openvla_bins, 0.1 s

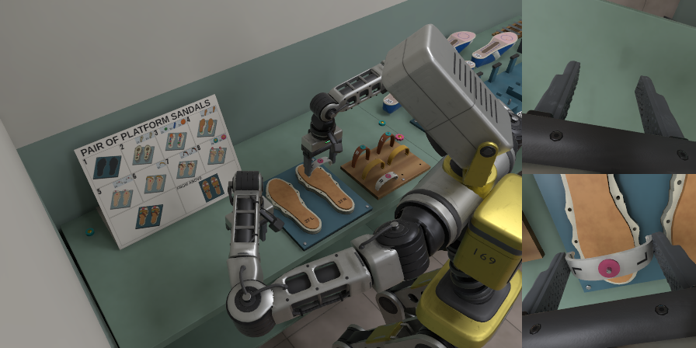R 174 -26 1390, 3 72 70, -83 41 -39, 82. L -25 173 1198, 2 72 70, -81 43 -41, 56. Base. Camera 1060, -3 -71 -70

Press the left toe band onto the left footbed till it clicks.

108 133 126 128 128 128 166 128 128 128 128 128 128 131 128 128 128
